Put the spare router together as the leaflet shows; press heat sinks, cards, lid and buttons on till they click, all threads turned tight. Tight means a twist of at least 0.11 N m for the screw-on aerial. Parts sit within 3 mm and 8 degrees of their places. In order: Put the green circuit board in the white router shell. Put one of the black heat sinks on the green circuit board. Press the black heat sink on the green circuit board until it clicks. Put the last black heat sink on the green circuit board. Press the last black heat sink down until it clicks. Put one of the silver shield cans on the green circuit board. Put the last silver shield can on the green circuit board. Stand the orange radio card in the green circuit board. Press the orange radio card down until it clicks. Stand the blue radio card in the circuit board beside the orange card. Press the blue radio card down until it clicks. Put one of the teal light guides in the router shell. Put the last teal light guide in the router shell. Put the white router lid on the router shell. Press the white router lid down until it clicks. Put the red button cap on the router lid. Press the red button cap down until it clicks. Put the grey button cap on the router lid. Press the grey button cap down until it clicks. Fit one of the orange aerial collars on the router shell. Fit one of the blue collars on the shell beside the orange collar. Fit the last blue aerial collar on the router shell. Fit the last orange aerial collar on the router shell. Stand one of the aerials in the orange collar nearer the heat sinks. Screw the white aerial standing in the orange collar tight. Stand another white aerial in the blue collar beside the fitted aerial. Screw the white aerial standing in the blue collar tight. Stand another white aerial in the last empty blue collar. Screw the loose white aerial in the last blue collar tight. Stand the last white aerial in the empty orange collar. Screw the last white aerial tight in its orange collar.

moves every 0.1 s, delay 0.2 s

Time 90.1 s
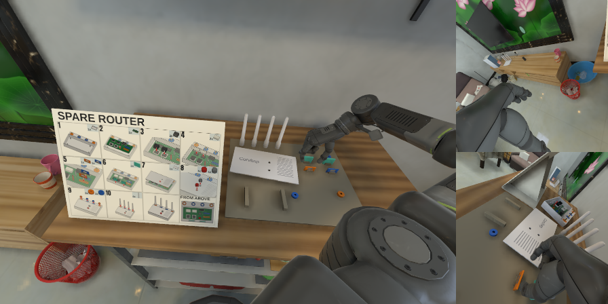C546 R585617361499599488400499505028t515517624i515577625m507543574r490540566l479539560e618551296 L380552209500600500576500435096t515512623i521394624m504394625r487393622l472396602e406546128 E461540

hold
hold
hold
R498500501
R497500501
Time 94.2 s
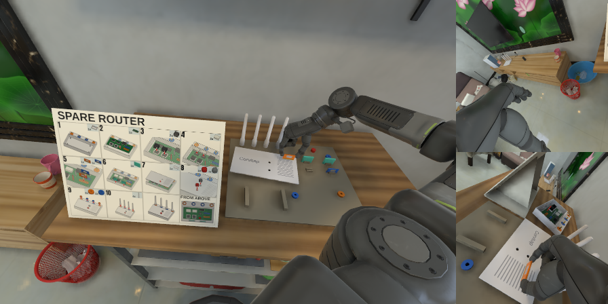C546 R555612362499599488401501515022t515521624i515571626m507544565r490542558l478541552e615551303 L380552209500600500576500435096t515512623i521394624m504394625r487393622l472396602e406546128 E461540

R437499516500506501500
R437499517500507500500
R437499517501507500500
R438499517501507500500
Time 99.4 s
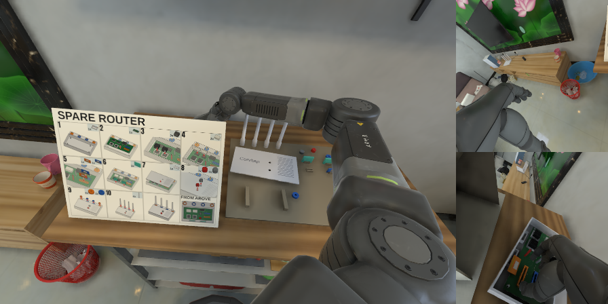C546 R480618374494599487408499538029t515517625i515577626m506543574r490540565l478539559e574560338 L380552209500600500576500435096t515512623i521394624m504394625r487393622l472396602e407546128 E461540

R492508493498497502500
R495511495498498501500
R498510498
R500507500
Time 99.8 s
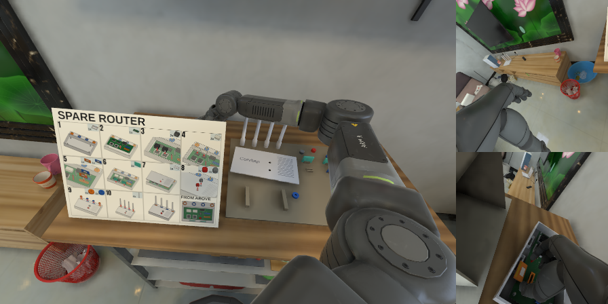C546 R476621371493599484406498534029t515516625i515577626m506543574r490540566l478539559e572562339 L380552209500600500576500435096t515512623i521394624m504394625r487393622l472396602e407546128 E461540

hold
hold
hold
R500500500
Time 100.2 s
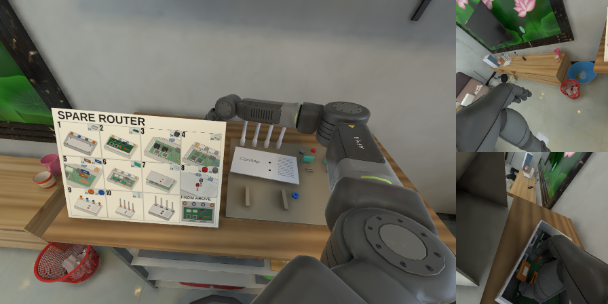C546 R476623371493598484406498534029t515516625i515577626m506543574r490540566l478539559e572563339 L380552209500600500576500435096t515512623i521394624m504394625r487393622l472396602e407546128 E461540

R500502500
R500504500
R500504500
R501504499500499500500
R501505499
R501505500
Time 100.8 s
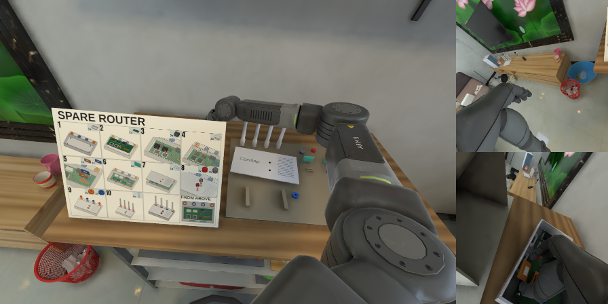C546 R476624371493598484406498534029t515516625i515577626m506543574r490540566l478539559e572563339 L380552209500600500576500435096t515512623i521394624m504394625r487393622l472396602e407546128 E461540

R500504500
R500503500m500500501
R500499500
R500499500
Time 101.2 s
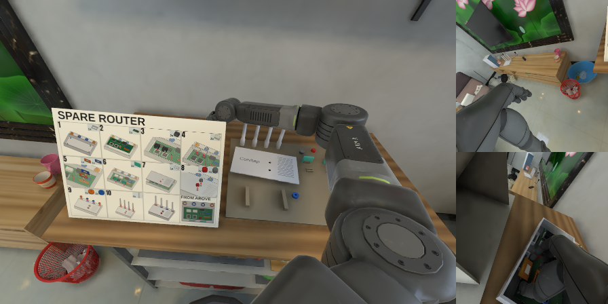C546 R476626371492598484406498533029t515516625i515577626m506543574r490540566l478539559e572564339 L380552209500600500576500435096t515512623i521394624m504394625r487393622l472396602e407546128 E461540

R499499500500500500500
hold
Rm500501501
hold
Rt500502500i500498500
R500500500t500503500i500497500m500501500
R501500499t500508499i500493499m500500498r500500498l501500498
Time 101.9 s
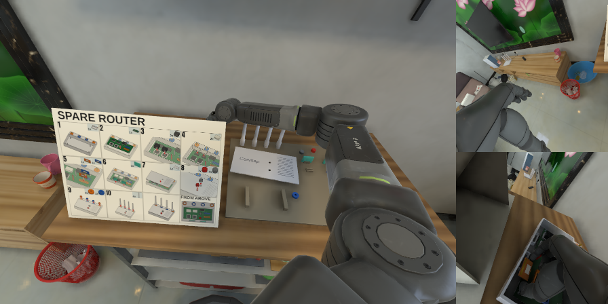C546 R476626371492598484406498533029t515517625i515577626m506543574r490540566l478539559e572564339 L380552209500600500576500435096t515512623i521394624m504394625r487393622l472396602e407546128 E461540

R502501499t500508499i500492499m500500497r500500497
R502502499t500499500i500501500m500500501r500500501l500500501
R501502500i500503500
R500502500i500503500
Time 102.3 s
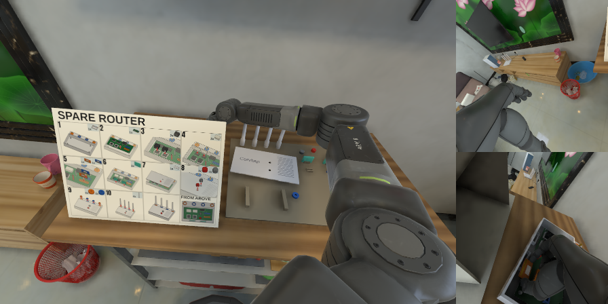C546 R477626370492598484406498533021t515522624i515573625m506543573r490540565l479539559e572564338 L380552209500600500576500435096t515512623i521394624m504394625r487393622l472396602e407546128 E461540

R500502500t500497500
R500500500t500496500
hold
hold
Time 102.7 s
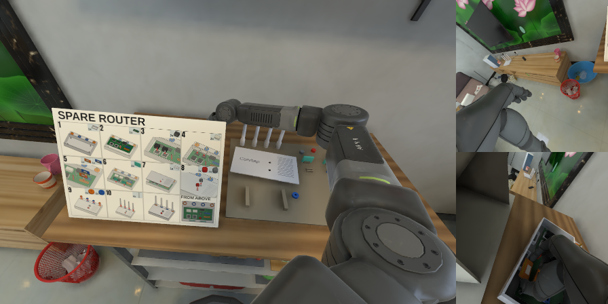C546 R477626370492598484406498533025t515519624i515575625m506543574r490540566l478539560e572564339 L380552209500600500576500435096t515512623i521394624m504394625r487393622l472396602e407546128 E461540

hold
hold
Rm500501500
Rt499499501
Rt499500501
hold
R501501500
hold
R501502500m500500501
hold
Rt500500499
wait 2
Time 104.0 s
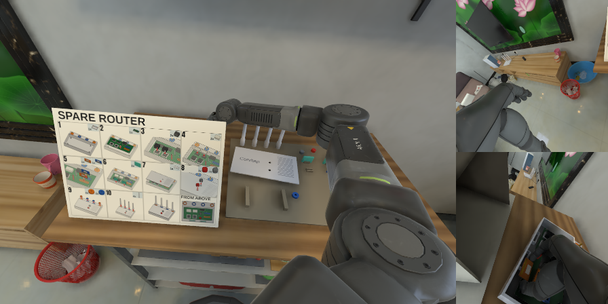C546 R477626370492598484406498533025t515519624i515575625m506544575r490540566l478539560e572564339 L380552209500600500576500435096t515512623i521394624m504394625r487393622l472396602e407546128 E461540

Rm500500499
Rt499500500
hold
Rt500504500i500496500
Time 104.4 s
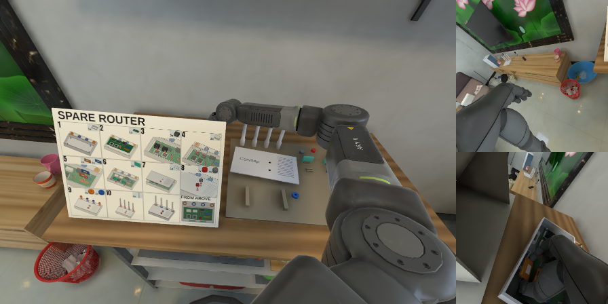C546 R477626370492598484406498533025t515519624i515575625m506544574r490540566l478539560e572564339 L380552209500600500576500435096t515512623i521394624m504394625r487393622l472396602e407546128 E461540

hold
Ri500496500
Rt500504500i500496500
Ri500501500
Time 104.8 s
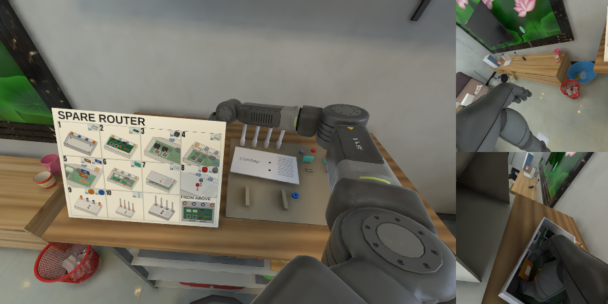C546 R477626370493598484406498533022t515521624i515572625m506544574r490540566l478539560e572564339 L380552209500600500576500435096t515512623i521394624m504394625r487393622l472396602e407546128 E461540

Rt500501500i500499500
Rt500505499i501494499m500500499r500500498l501500498
Ri501492499m500500497r500500497
Rt500507499l501500497
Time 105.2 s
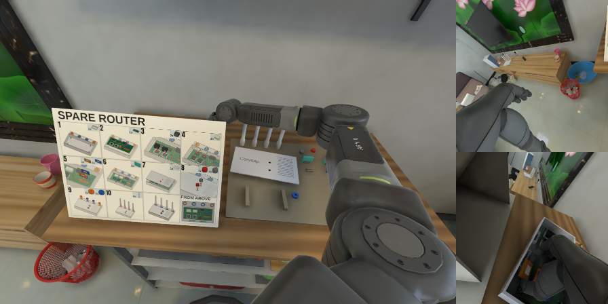C546 R477626370492598484406498533021t515522624i515571625m506544574r490540566l478539560e572564339 L380552209500600500576500435096t515512623i521394624m504394625r487393622l472396602e407546128 E461540

Rm500500497r500500497
Rt500507499i500494499m500500497r500500497l500500498
Rm500500497r500500497l500500498
Ri500493499m500500497r500500497l500500498
hold
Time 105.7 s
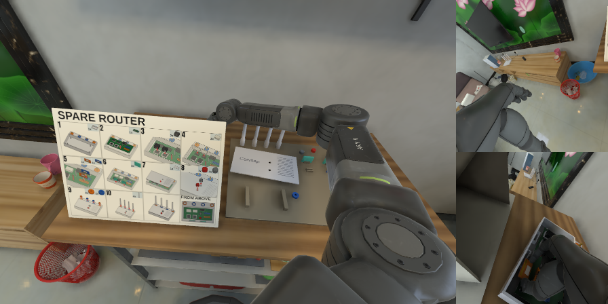C546 R477626370492598484406498533019t515523624i515570625m506544569r490540562l479539556e572564339 L380552209500600500576500435096t515512623i521394624m504394625r487393622l472396602e407546128 E461540

Rm500500498r500501498l500501498
Rt500505499i501496499m500500499r500501499l500501499
R500501500t500501500i500499500m500500501r500500501l500500501
R500500500t500499500i500501500
Rt500498500i500502500
R500500500499502500500t500498500i500502500
R500499500497505500500t500497500i500503500
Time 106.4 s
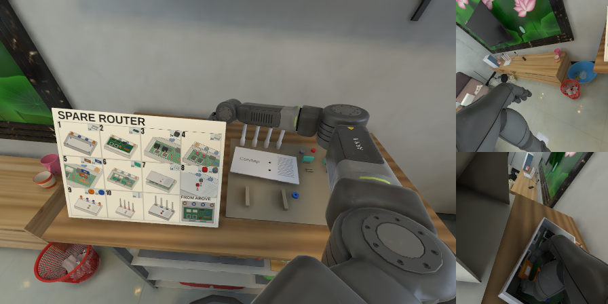C546 R477626370492598484406498533021t515521624i515571625m507544567r490540560l478540555e572564338 L380552209500600500576500435096t515512623i521394624m504394625r487393622l472396602e407546128 E461540

R500500499496507501500t500496500i500503500
R500501499497505501500
Rt500499500i500502500m500500502r500500501l500500501
R500502500
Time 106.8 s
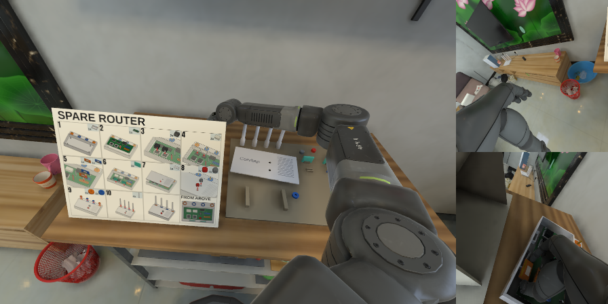C546 R477626370491598481408499539025t515519624i515574625m506544567r490540560l478540555e573564338 L380552209500600500576500435096t515512623i521394624m504394625r487393622l472396602e407546128 E461540

R500503500
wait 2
Rt500503501i500496500m500500505r500500505l501499504
Rt500504501i500495500
Rt500504500i500495500
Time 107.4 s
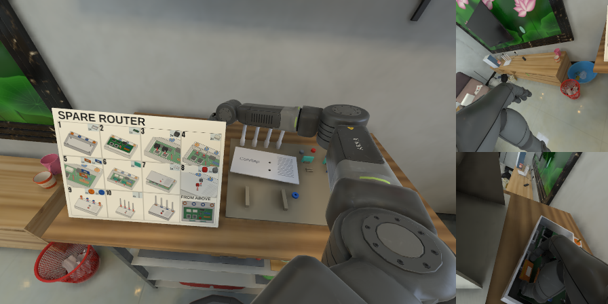C546 R476626370491598481408499540026t515518624i515575625m506544569r490540561l478540556e572564339 L380552209500600500576500435096t515512623i521394624m504394625r487393622l472396602e407546128 E461540

Rt500505500i500494500
Rt500502499i500497499
Rt500506499i501493499m500500498r500500498l500501498
Rt500507498i501493498m500500497r500500497l501500497
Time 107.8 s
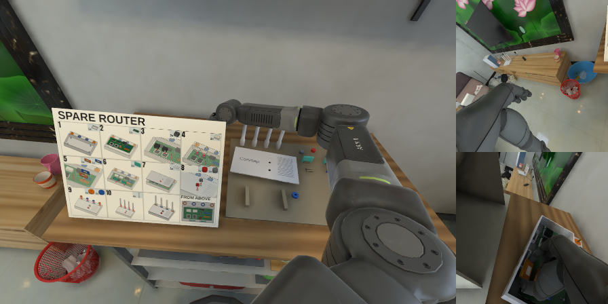C546 R476626370491598481408499540021t515521625i515571626m507544574r490540566l479539560e572564339 L380552209500600500576500435096t515512623i521394624m504394625r487393622l472396602e407546128 E461540

Rt500507499i501493499m500500497l501500497
Ri501493499m500500497r500500497l501500497
Rm500500497r500500497
Rm500500497l500500498
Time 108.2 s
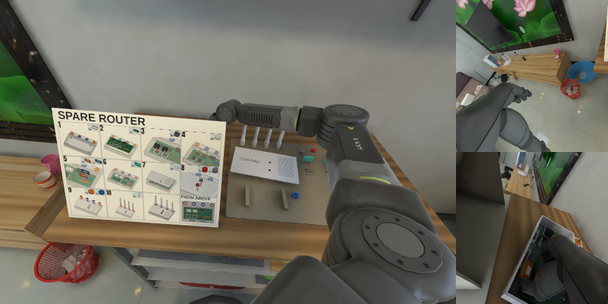C546 R476626370490598481408499540020t516522624i515570625m507544571r490540563l479539556e572564339 L380552209500600500576500435096t515512623i521394624m504394625r487393622l472396602e407546128 E461540

R500503499m500500497r500500497l500500498
hold
Rm500500497r499501498l500501498
R500502499
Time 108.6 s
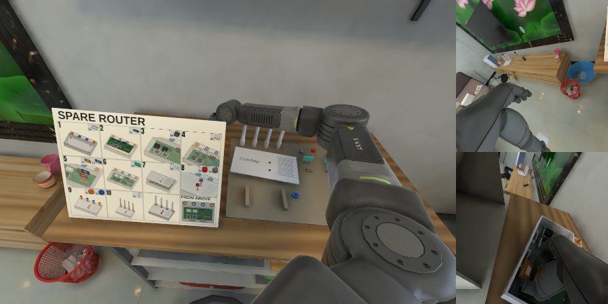C546 R476626370490598481408499540020t516522624i515570625m507544567r491540559l479539554e572564338 L380552209500600500576500435096t515512623i521394624m504394625r487393622l472396602e407546128 E461540

R500501499
R501500499m500501499r500501499l500501499
R501499499
R500497500
R500496500
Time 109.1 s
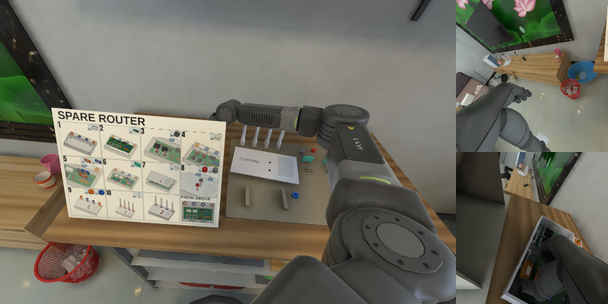C546 R477626370490598481408499540019t515523624i515570625m507545564r490541558l478541552e573564338 L380552209500600500576500435096t515512623i521394624m504394625r487393622l472396602e407546128 E461540

R500495500t500504500r500501500
R500495500t500502500i500498500m500499502r500500501l501500501
R500494500t500501500m500499503r500500502l501499502
R500495500t500502500i500499500
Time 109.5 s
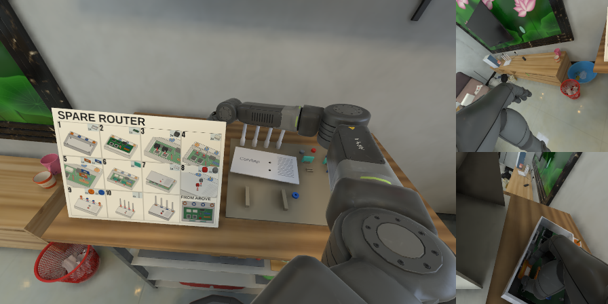C546 R477625370491598481408499540012t515527624i516564624m507545564r490542558l478541552e573564338 L380552209500600500576500435096t515512623i521394624m504394625r487393622l472396602e407546128 E461540

R500496500t499498501i499502501m500500505r500499504l500499504
Rt500502501i500497501m499500508r500499507l500499506
Rt500503500r500499506l500499505
Rt500505500i501494500
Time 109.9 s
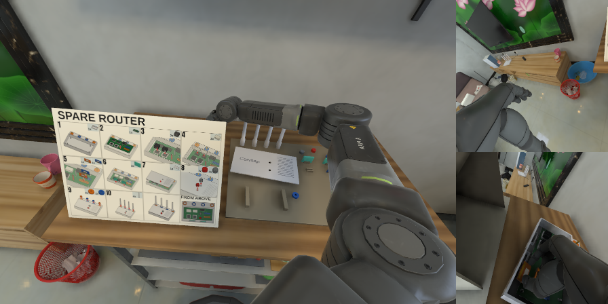C546 R476623370490598481408499540012t515527624i515565625m507543569r490541561l479540556e573563338 L380552209500600500576500435096t515512623i521394624m504394625r487393622l472396602e407546128 E461540

Rt500505500i501493500m500500501
Ri501494500
Rt500504500i501493500
Rt499504500i500493499
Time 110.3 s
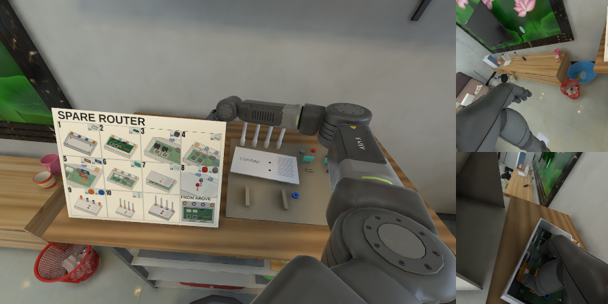C546 R476623370490598481408499540003t515533624i516558626m506543574r490540566l479539560e573563338 L380552209500600500576500435096t515512623i521394624m504394625r487393622l472396602e407546128 E461540

Rt499505500
R503499499497497501500t500505500
R506498497494495501500t500505500
R506499496494495501500t500503500
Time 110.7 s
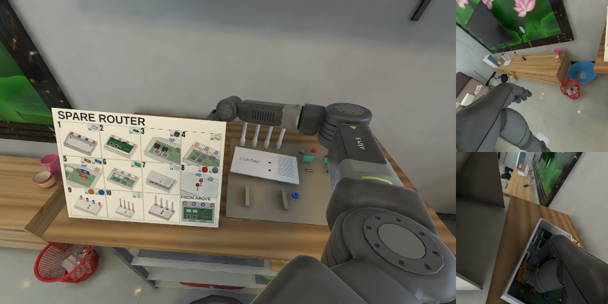C546 R477623370490597480408499539000t515538625i517551625m506543574r490540566l479539560e573563338 L380552209500600500576500435096t515512623i521394624m504394625r487393622l472396602e407546128 E461540

R504501495t501506498i501494498m500500499r500500499l500500499
R502503496i501494498m500500497r500500497l500500498
R500503497l501500497
R500503499m500500497r500500497
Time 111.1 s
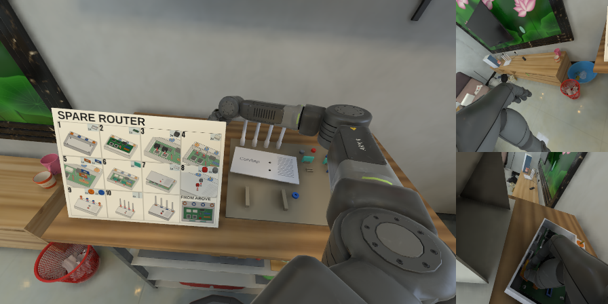C546 R478623368491596474406500535000t515540625i517551625m506543574r490540566l478539559e574564338 L380552209500600500576500435096t515512623i521394624m504394625r487393622l472396602e407546128 E461540

R499503499m500500497r500501498l501501498
Rr500501498
Rt501504499i501496499m500500498l500501499
hold
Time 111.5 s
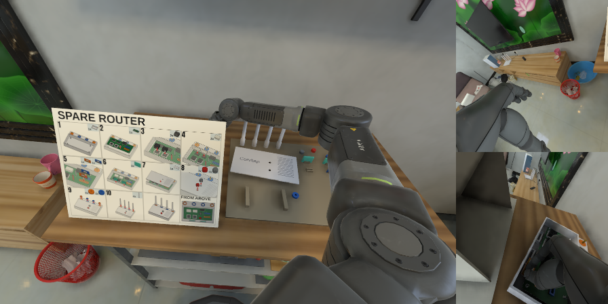C546 R478625367491596474406500535000t515539624i517550625m506544569r490541562l479540556e574565338 L380552209500600500576500435096t515512623i521394624m504394625r487393622l472396602e407546128 E461540

hold
Rt500504498
hold
hold
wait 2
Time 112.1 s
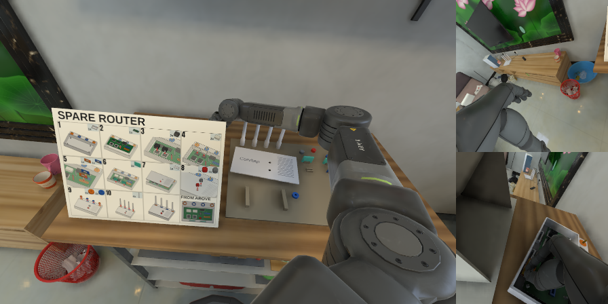C546 R478625367491596474406500535000t515539624i517550625m506544568r490541561l479540555e574565338 L380552209500600500576500435096t515512623i521394624m504394625r487393622l472396602e407546128 E461540

hold
R500498500i500498499
R500496500
R500495500
R501496500
R501497500
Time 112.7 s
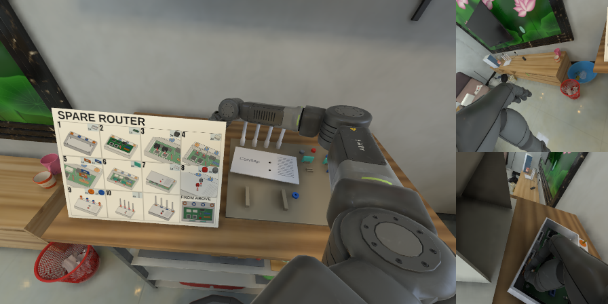C546 R478624367491596474406500535000t515538624i517549625m506544568r490541561l479540555e574564338 L380552209500600500576500435096t515512623i521394624m504394625r487393622l472396602e407546128 E461540

Ri501500500
Rt501505499
R500500500
Rt500504499i500501500
Rm500500501
Rr500500501l500499501
Rt500504498i500502500
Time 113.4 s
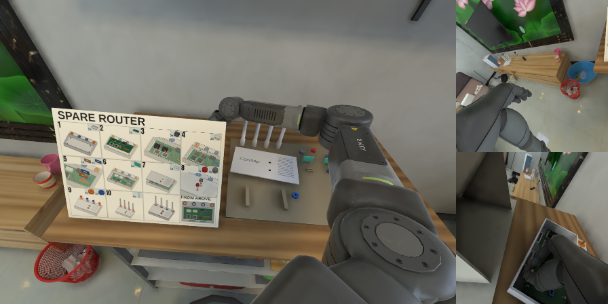C546 R478623367491596474406500535000t515537624i518549625m506544569r490541562l479539556e574564338 L380552209500600500576500435096t515512623i521394624m504394625r487393622l472396602e407546128 E461540

Rt500502499i500504501m500500501
Rt500495500i499511502m500500503r500500502l500500502
Rt500489500i498519502m500500504
Rt500489500i497518501m500500504r500500502
Ri498511499r499500502l500500502
Rt500498500
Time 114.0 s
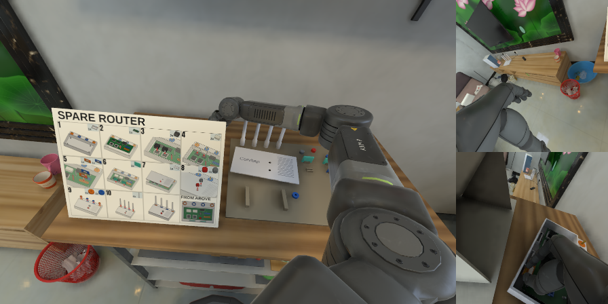C546 R478623367491596474406500535012t515527624i516565627m506543574r490541564l478540558e574564338 L380552209500600500576500435096t515512623i521394624m504394625r487393622l472396602e407546128 E461540

hold
Rr500499501
hold
Rt500501500
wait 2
R500500500
R500502501
R500503500
R500502500
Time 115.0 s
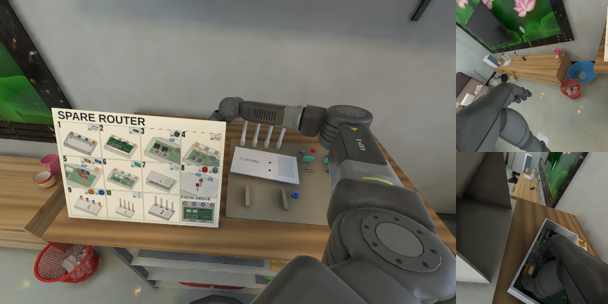C546 R478624367491596474406500535013t515527624i515567626m506544574r490540566l478539560e574564338 L380552209500600500576500435096t515512623i521394624m504394625r487393622l472396602e407546128 E461540

R500502499
hold
Ri499500499
hold
Ri499499499
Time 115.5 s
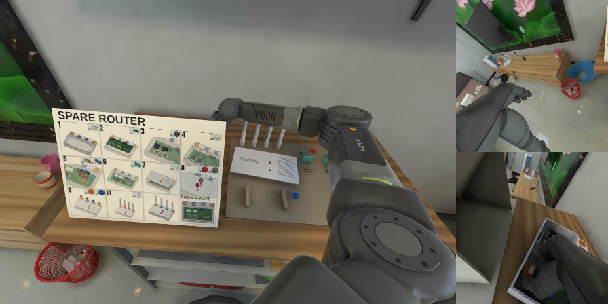C546 R478624367490596474406500535013t515527624i515567625m506544574r490540566l478539560e574565338 L380552209500600500576500435096t515512623i521394624m504394625r487393622l472396602e407546128 E461540

hold
Ri500499500
hold
hold
Ri500499501
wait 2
R500502499i500499500
R499502499
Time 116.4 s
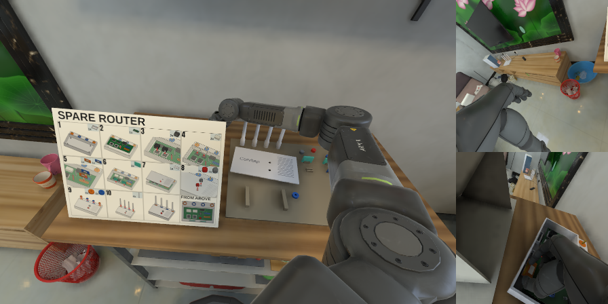C546 R478624367490596474406500535012t515527624i515566626m506543574r490540566l478539560e574565338 L380552209500600500576500435096t515512623i521394624m504394625r487393622l472396602e407546128 E461540

R497502499
R497502499
R497502498
R497502498
Ri499502500
